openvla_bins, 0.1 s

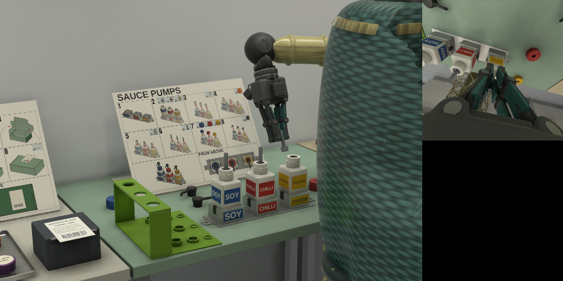R 175 -15 1825, 19 98 -6, 88 -14 46, 8. Camera 660, -1 -96 -27

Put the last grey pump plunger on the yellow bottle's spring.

128 128 129 128 128 128 0
